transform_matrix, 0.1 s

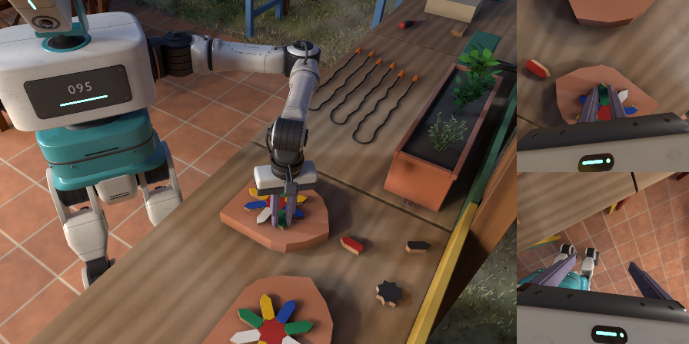R 320 -240 1155, 0 0 -100, 0 -100 0, 128. L 452 354 872, 0 0 -100, -22 -98 0, 22. Base. Camera 984 56 1620, -66 29 -70, 39 92 1
right matrix: 1.000 -0.001 0.001 0.320 -0.001 -1.000 0.002 -0.240 0.001 -0.002 -1.000 1.155; gripper: 0.128
left matrix: 0.977 -0.215 0.003 0.452 -0.215 -0.977 -0.001 0.354 0.003 0.001 -1.000 0.872; gripper: 0.022
base: 0.000 0.000 0.000

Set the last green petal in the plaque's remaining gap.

left matrix: 0.977 -0.215 0.003 0.452 -0.215 -0.977 -0.002 0.354 0.003 0.002 -1.000 0.871; gripper: 0.036
